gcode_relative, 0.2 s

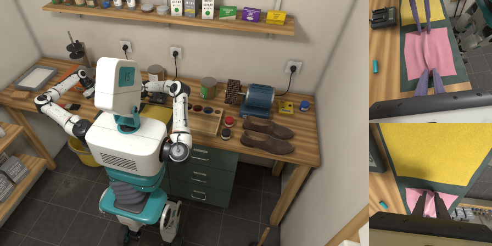R 446 219 21, 0 48 -88, -100 0 0, 26. L 444 399 21, 0 -48 -88, -100 0 0, 15. Base. Camera -596 -485 1149, 66 22 -72, 30 -96 -3

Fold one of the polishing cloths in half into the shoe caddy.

T1 G91 G1 X-0.1 Y0.0 Z0.9 A0.5 B-0.1 C0.0 S16.2
T2 G91 G1 X0.0 Y-0.1 Z0.0 A-0.3 B-0.2 C0.0 S7.7
